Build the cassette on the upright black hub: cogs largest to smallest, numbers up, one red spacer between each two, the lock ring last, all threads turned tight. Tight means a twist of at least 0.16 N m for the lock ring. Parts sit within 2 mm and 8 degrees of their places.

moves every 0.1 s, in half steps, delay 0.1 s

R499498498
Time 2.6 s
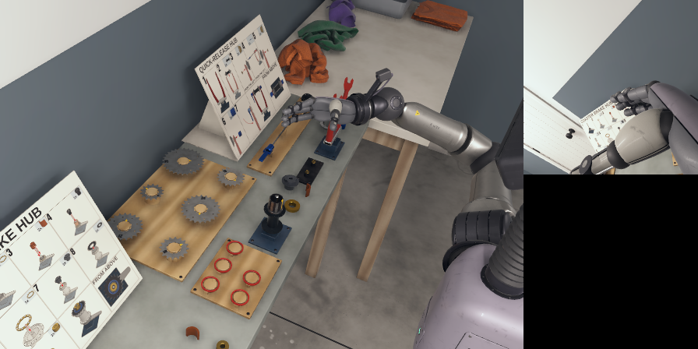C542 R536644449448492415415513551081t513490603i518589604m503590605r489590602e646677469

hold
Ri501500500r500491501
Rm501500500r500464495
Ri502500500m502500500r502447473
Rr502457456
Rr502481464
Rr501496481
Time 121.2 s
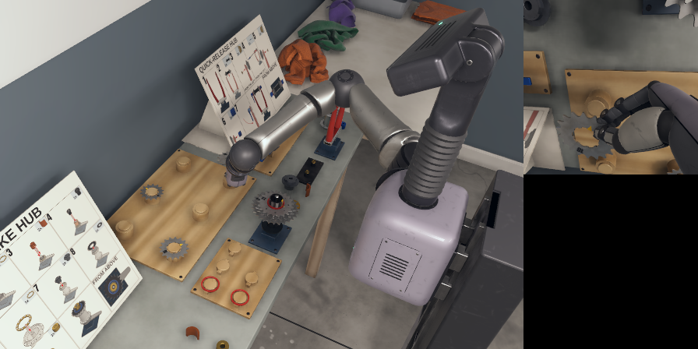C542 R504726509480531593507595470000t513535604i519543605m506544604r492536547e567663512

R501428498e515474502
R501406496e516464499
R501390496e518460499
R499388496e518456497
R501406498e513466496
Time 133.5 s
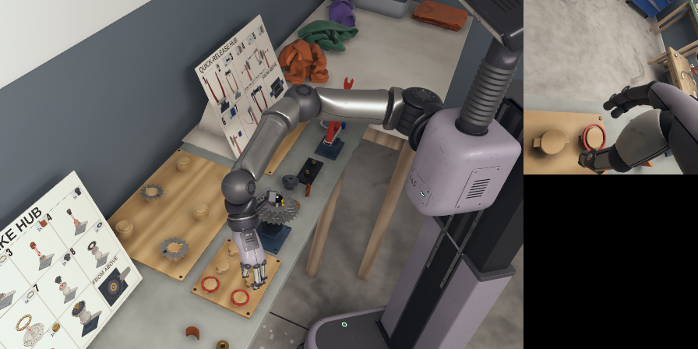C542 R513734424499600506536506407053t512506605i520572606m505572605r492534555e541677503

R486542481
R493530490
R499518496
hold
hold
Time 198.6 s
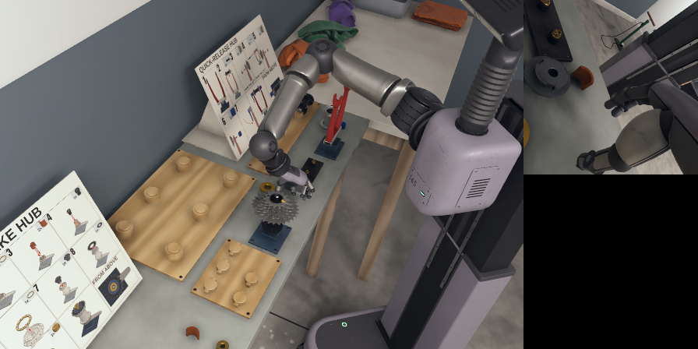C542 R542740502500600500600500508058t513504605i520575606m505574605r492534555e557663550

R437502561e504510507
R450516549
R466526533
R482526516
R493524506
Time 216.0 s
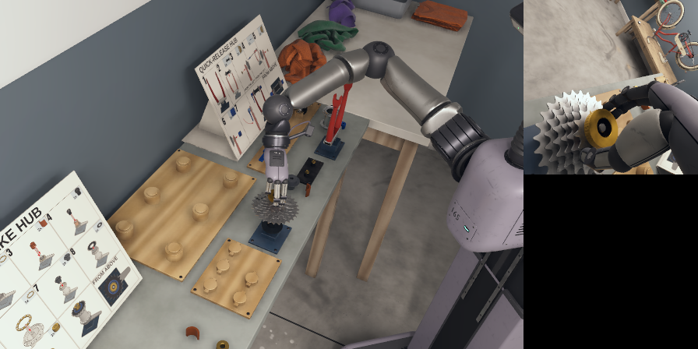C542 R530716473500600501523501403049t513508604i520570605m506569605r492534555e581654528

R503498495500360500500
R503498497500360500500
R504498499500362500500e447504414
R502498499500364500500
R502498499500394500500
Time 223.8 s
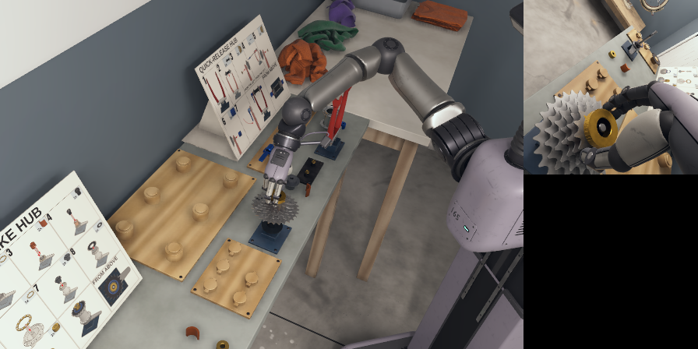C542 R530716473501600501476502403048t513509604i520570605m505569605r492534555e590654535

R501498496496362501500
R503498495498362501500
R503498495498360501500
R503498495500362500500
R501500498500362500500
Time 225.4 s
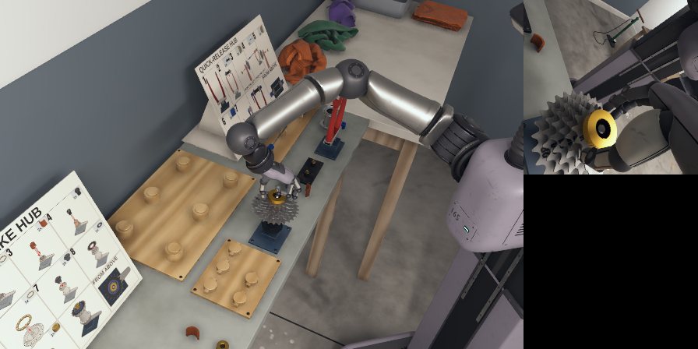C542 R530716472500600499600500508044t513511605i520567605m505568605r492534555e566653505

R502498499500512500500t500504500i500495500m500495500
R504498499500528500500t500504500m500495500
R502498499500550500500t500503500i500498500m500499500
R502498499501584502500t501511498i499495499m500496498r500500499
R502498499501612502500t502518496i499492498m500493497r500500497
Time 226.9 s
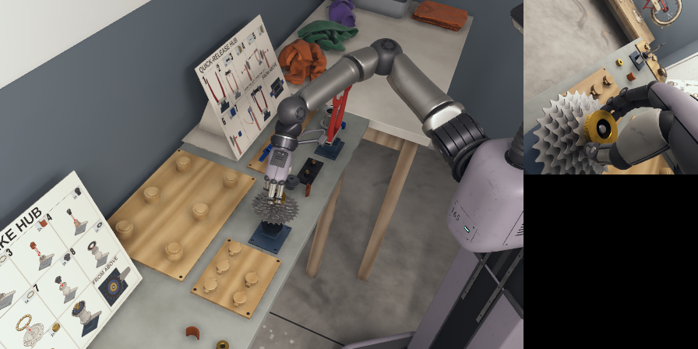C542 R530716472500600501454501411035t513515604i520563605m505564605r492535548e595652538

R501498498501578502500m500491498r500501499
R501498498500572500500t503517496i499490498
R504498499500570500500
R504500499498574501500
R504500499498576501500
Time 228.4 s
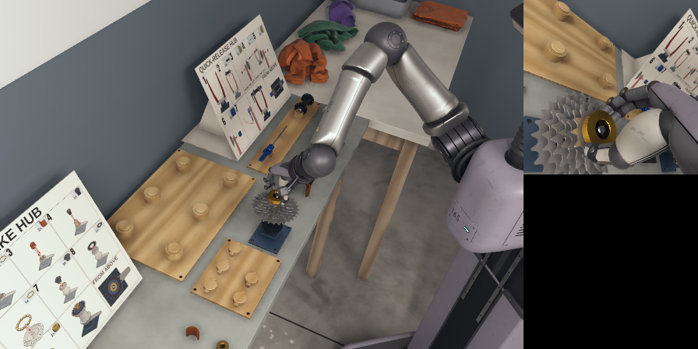C542 R530716473500600501464499593035t513515605i521562605m505562605r492536547e576629497

R503500497500634500500e459538456
R503500497500598500500t502515497
R502500499500556500500
hold
hold
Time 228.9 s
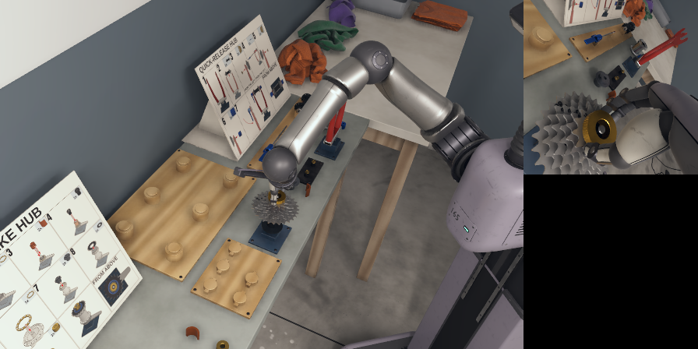C542 R530716472500600501537499593035t513515605i520563606m505563605r492536547e570634491

hold
R502500499500498500500t503512498i499494499m500495499
R504500499500496500500t501505500i500498500m500498500
R501500498500494500500t500499500i500501500m500501500
R501500498500488500500t500498500i500502500m500502500
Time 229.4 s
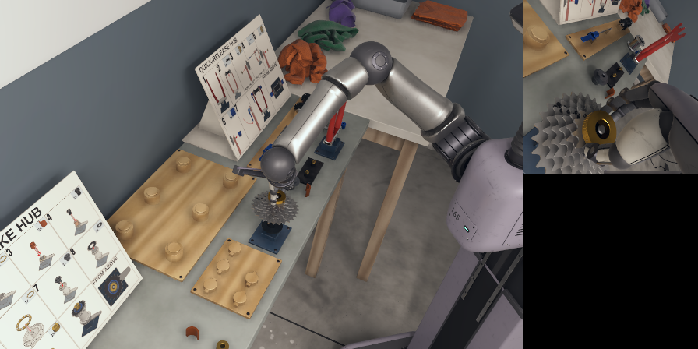C542 R530716472500600501537499593037t513514605i520563606m505563605r492536547e571634491

R501500498498472501500t499497500i500503500m500504500
R501500498498448501500t499496500i500504500m500504500e513486515
R502500499500416500500t499495500i500506500m500506500r500499503
R502500499500388500500t500497500i499506500m500506500r500499504e532472543
R502500499500370500500r500499505
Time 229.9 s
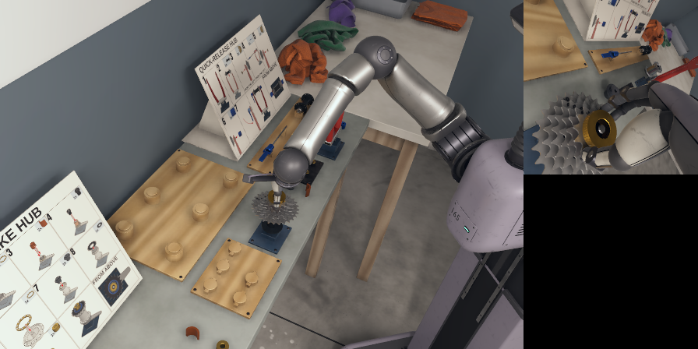C542 R530716472500600500494500600049t512509605i520570606m505569605r492535550e574630494

R501498498500364500500i500500499r500499505e547478578
R501498498500362500500m500499500r500499504
R503498497500362500500t500502500i500501500m500499500
R503498497500362500500t500508499i500499500m500496499e561516613
R503498497500364500500t500501500m500499500r500500501
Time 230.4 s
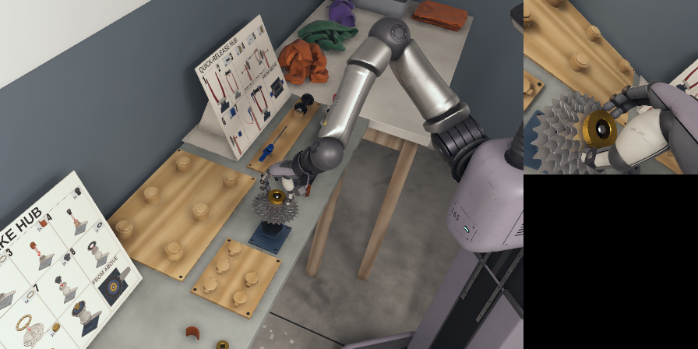C542 R530716472501600500412501547048t513511605i520571605m505570605r492534555e585628513

R501498498501366502500
R503500497501372502500
R503500495501390502500t500498500m500498500e539494526
R501498496500414500500
R501498496500432500500
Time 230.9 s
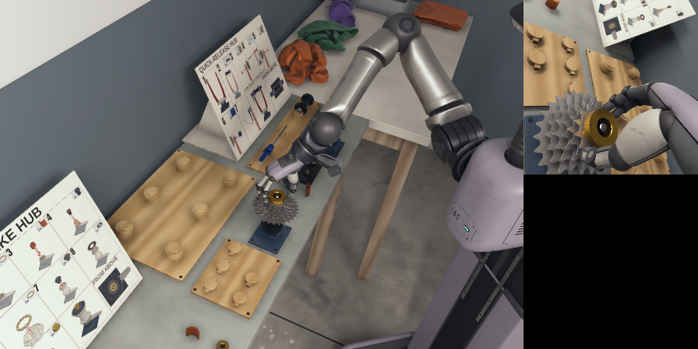C542 R530716472501600500408501461049t513509605i520570605m505572605r492534556e595630525

R499498498499442502500m501496500
R498498499499442502500
R500500500501428502500m501497500
R502500499500414500500
R502500499500400500500m500499500
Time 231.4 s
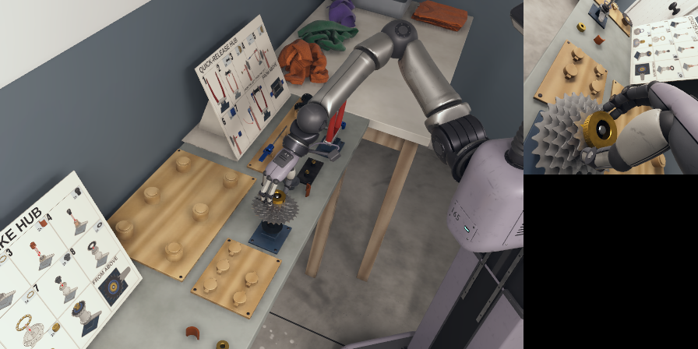C542 R530716472500600500437500423048t513509605i520569605m506570606r492534556e596645536

R502498501500388500500
R502498499500376500500
R503498497500368500500m500498499
R503498495498362501500m500497499
R503500497498360501500m500496499
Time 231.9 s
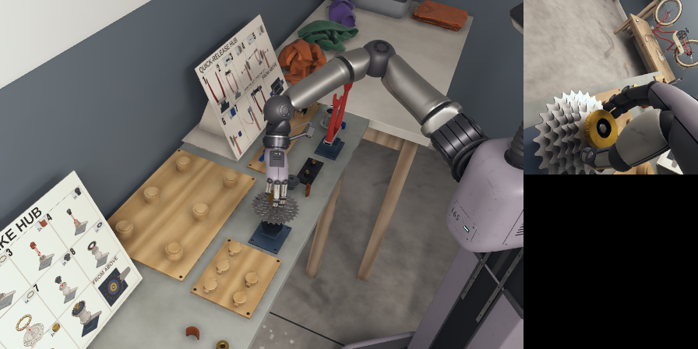C542 R530716473500600501521501402048t513509605i520569605m505571605r492534556e584653530

R501498498498360501500
R503500497500360500500
R501500498500362500500
R503500497500362500500m500500501
R502498499500372500500m500502501
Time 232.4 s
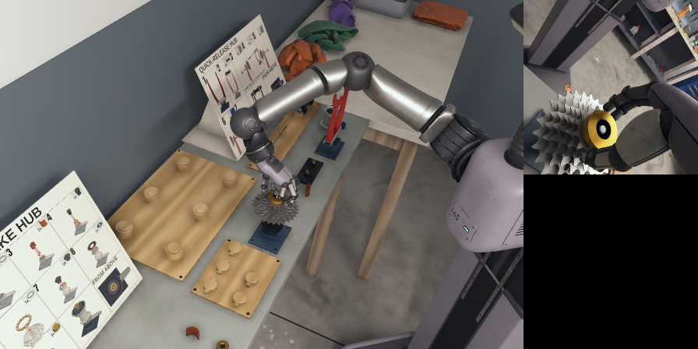C542 R530716472500600500595500468047t513509605i520569605m505567605r492534556e569653510

R502498499500410500500e481500458
R502500499502452499500
Rm501502500
R502500499501496502500
hold
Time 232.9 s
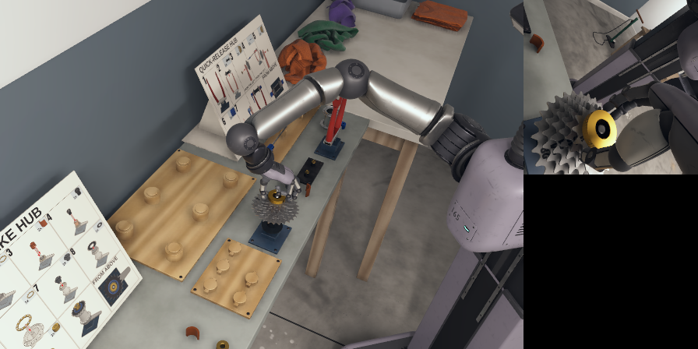C542 R530716472501600500600499508047t513509605i520569605m506569605r492534556e566653505

Rm500502500
hold
Rt500505500i500495501m500496501
hold
R502498499500504500500t500505500i500495500m500495500
R502500499500506500500t500499500i500495500m499500500
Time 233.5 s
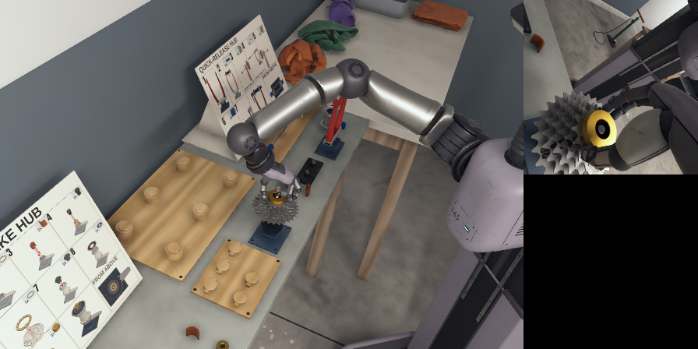C542 R530716472500600500600500508043t513511605i520565606m506568606r492534556e566652505

R502500499500514500500t500507499i500496499m500497499r500500499
R502500499501530502500t501515498i499493499m500494499r500500497
R502500499501554502500t502521496i499491498m500491498
R502500499500586500500
R502500499500614500500t504522496i499489498m499491498r500500498
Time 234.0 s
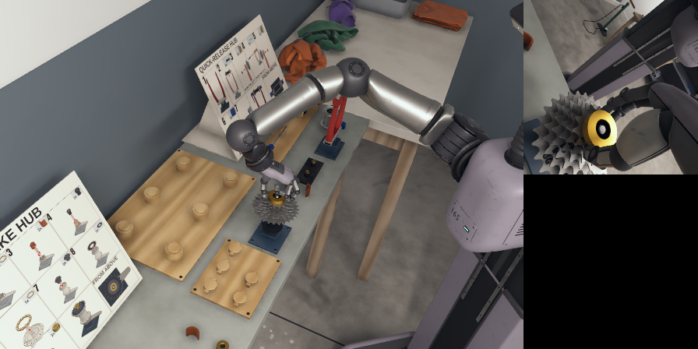C542 R530716472499600500599501486037t509514604i520563605m505563605r492534553e568653509

R502500499500632500500i498488498m500490498r500500498
R502500499500638500500i498488498r500500498e562508596
R502500499498640501500r500500498
R500500500498640501500t504518496i498490498m500491497r500500498
R500500500498640501500t504517497m499492498r500500498
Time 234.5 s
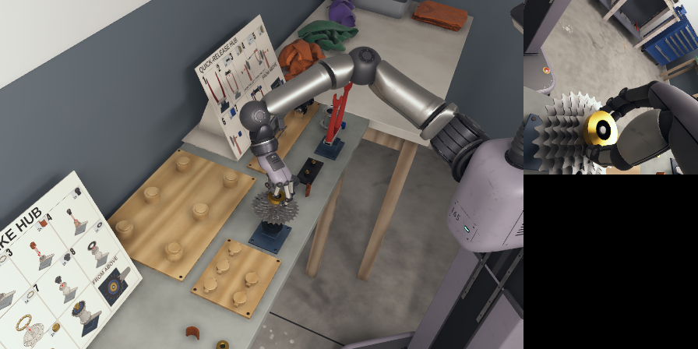C542 R530716472500600501545501411035t509515604i520562605m506563605r492534550e581653528

R500502500498638501500t504515497i499491498m499493498r500501498
R500502500498630501500t504514498m500492498
R501502498499622502500t504513498i499491499
R501500498498602501500r500501499
R501500498499580502500e520416475
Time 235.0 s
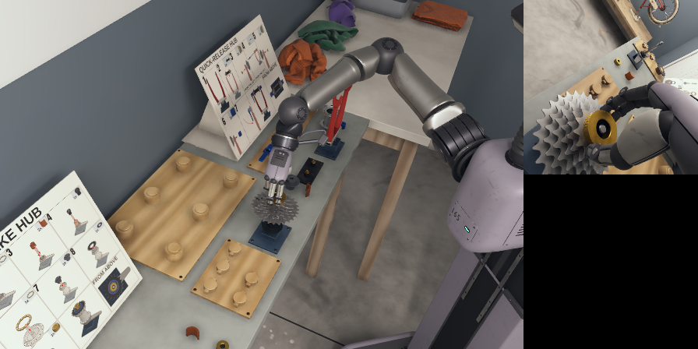C542 R530716472500600501452501412035t510516604i521562605m506564605r492535548e596650537

R502502499500562500500
R502502499502552501500t503513498i498492498m500493498r500501499
R500502500502550499500t503512498e495384407
R502502501502550499500e494402406
R504502501499554498500t504512498e496450447
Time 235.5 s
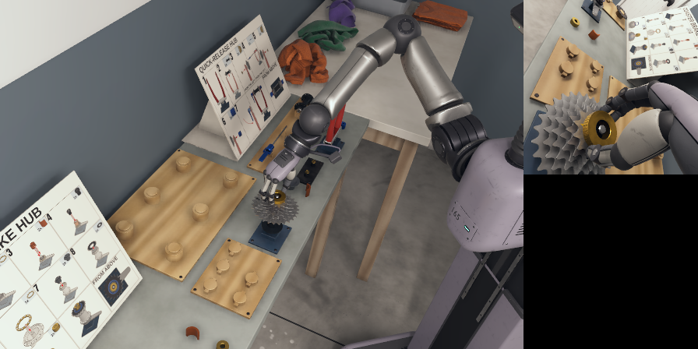C542 R530716472500600500418500442035t509515604i521562605m506563605r492536546e596628523

R504502501500558500500t504514497i498491498
R502502501500562500500t505515497m499492498
R501500502501566502500t506515497i498490498m499490497
R500500500502586501500t505516497i498488498
R500500500502608499500t504517497
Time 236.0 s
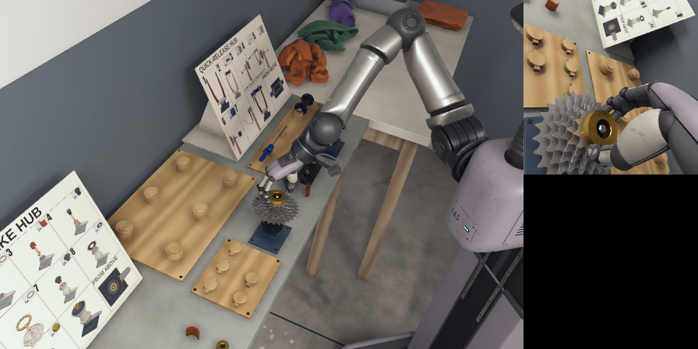C542 R530716472500600499401500483035t510516604i521563605m505564605r492536546e593628522

R502500499502628499500
R502500499501636502500i498489498
R502502499501638502500
R502502499501638502500t502517497i498490498m500492498e442502398
R502502499500640500500
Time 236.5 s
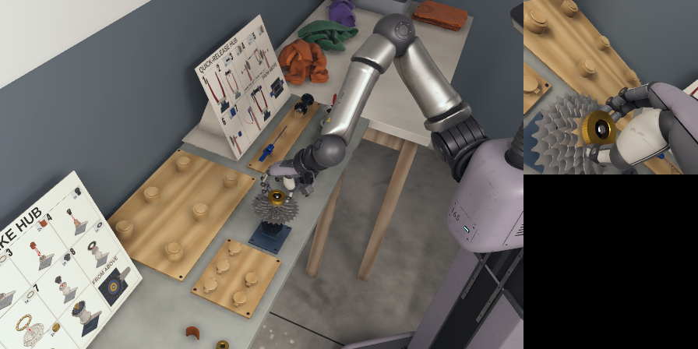C542 R530716473500600500428500570035t510515604i521562605m505562605r492536546e581626502

R504502499502640499500t502516497i498491498m500494498e450528425
R504502499499640498500t503515497
R504502499499636498500i498492499m500494499e458542456
R503502497500602500500t505515498
R503502497500560500500
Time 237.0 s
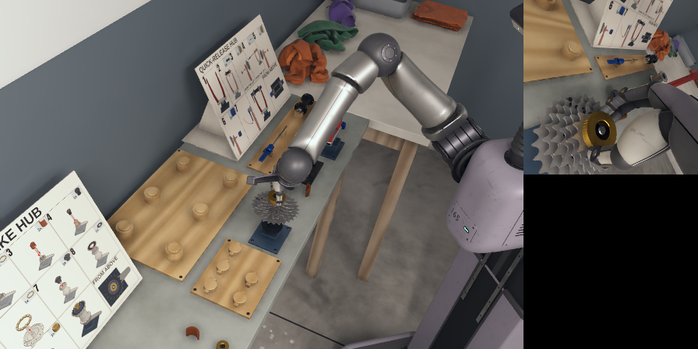C542 R530716473499600500522500598035t509514604i521561605m505562605r492536546e572632490

R503502497500524500500
Rt504514497
R502502499t503513498i498492498m500494498
Rm500495498
hold
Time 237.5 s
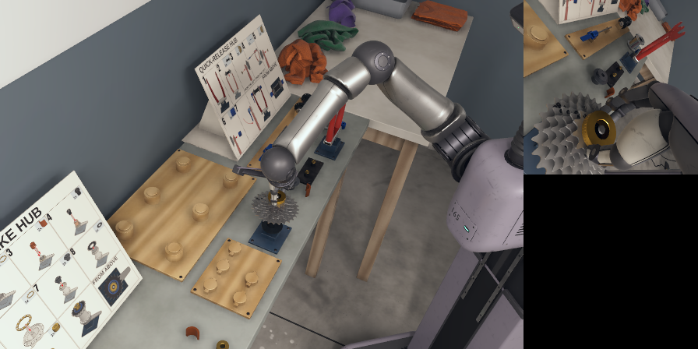C542 R530716472500600501538500592035t510514604i521562605m506563605r492536546e571633489

R501498498500500500500t502515497i498491498m500494498
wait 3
Rt502514498i498492499m500494499
R502500499500498500500t501507499i499496499m500497499
R502502499500496500500t500499500i501500500m500500499
R502502499498492501500t500498500i500502500m500501500
R501502498498488501500t500497500i500503500m500503500
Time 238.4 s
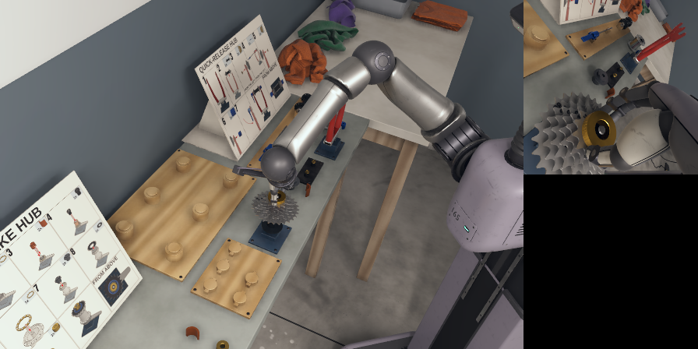C542 R530716473499600500537500593038t510513604i521563605m506564605r492536546e571633489

R501502498499472498500t500497500i500504500m500504500
R502502499500450500500t501495500i500507500m500506500r500499503
R500500500500416500500t502496500i499507500m500506500r500498505e523476527
R500500500498388501500t502497500i499506500m500505501r500498506
R500500500500370500500t502498500i499502500r500499505e539472561
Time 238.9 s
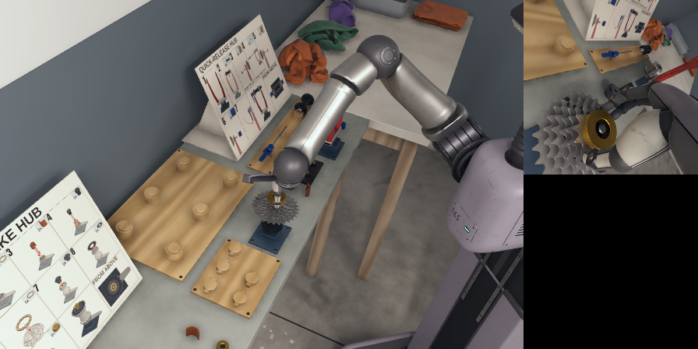C542 R530716472500600500494500600050t512508604i520571605m506570604r492534551e575629493

R502500499500362500500t501500500i500499500m500503501r500500504
R501500498500362500500t500501500m500499500
R503498497498362501500t500502500i500499500m500499500r500500502e555496600
R503498497498362501500t500507500i500497500m500497499r500499500
R503498497499362502500t500509500i500496500m500496499r500500498
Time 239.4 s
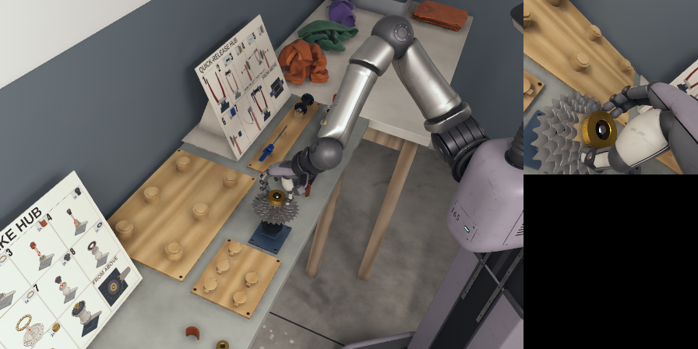C542 R530716473501600499412501547048t513510604i520570605m506571605r492534555e586626511

R503500497501364502500
R503502495501370502500t500504500r500500497
R503502495501390502500t499502500i500499500
R501502498501416502500t499501500i500499500m500498500r500501498e516480491
R499500498501436502500t499500500i500499500e506494498
